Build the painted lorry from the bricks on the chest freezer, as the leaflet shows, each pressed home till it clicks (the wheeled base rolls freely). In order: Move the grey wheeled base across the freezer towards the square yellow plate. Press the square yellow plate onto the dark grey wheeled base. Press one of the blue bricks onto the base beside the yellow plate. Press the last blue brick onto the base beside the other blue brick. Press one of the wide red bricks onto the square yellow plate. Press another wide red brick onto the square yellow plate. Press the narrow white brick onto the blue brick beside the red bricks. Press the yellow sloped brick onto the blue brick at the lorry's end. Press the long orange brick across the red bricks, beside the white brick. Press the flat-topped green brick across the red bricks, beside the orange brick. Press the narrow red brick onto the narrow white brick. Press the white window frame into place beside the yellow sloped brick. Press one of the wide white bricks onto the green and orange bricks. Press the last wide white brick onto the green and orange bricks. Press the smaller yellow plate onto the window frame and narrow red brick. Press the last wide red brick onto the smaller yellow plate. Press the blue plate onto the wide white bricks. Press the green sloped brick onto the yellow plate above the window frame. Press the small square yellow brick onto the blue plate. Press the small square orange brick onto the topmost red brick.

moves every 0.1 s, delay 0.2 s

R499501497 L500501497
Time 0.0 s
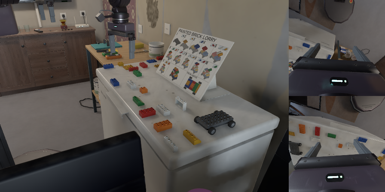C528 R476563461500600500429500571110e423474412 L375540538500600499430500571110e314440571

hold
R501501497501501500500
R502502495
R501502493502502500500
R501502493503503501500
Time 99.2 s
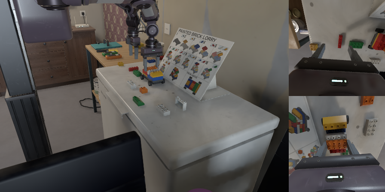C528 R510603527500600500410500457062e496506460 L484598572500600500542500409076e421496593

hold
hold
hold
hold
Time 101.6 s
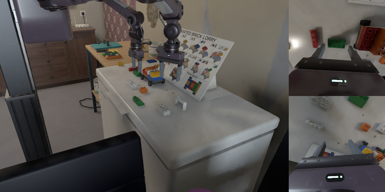C528 R531595472500600500423500563075e499499410 L489611548500600500542500409076e434506581

R510521467499519500500
R506513481500511500500
R502507492500505499500
R500502498500502499500
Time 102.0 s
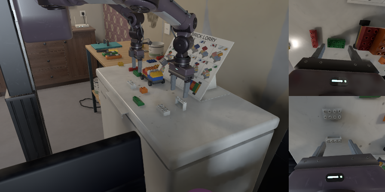C528 R538604452500600500453500588075e496503400 L490611548500600500542500409076e434505581

hold
hold
hold
hold
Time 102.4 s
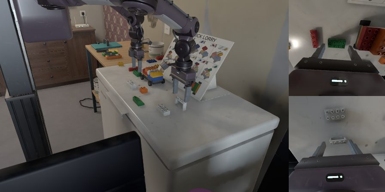C528 R539606449500600500458500591075e495504399 L489611548500600500542500409076e434505581

hold
R498500503 L498501502
hold
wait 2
L499504500
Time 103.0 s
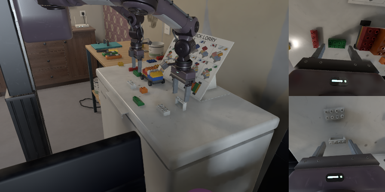C528 R539606450500600500458500591075e496504399 L489611548500600500542500409076e434505582

L499507501500499500500
L498511501
L499513501
L499512501
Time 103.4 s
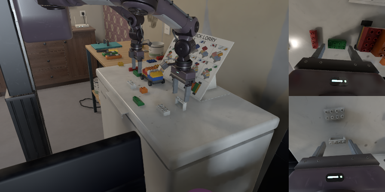C528 R539606450500600500458500591075e496504399 L489613549500600500543500410076e434506581

L499509500500500499475
L499505500
L498503501
L498502501
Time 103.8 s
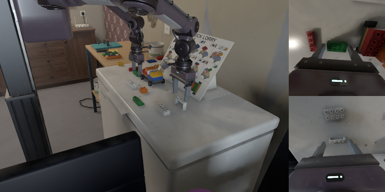C528 R539606450500600500458500591075e496504399 L490617549500600500543500410076e435509580

hold
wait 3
L499498500
L499492500500499500500
L500478500500498500500
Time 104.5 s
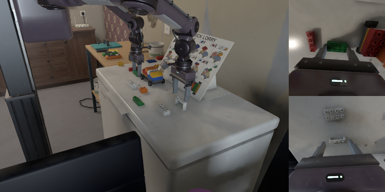C528 R539606450500600500458500591075e496504399 L489618549500600500543500410062e435509581

L501465499500495500500
L503458496500487500500
L506457494500479500500
L510466491500472500500e506487492
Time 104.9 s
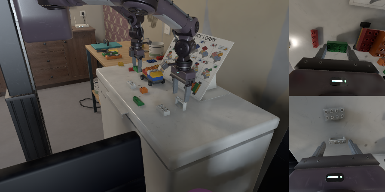C528 R539606450500600500458500591075e496504399 L490608548500600500547500412062e434504582

L512478489499466500500e511484485
L513490488499463501500e513490483
L514496488500462500500e514494481
L513501487500462500500e514501481
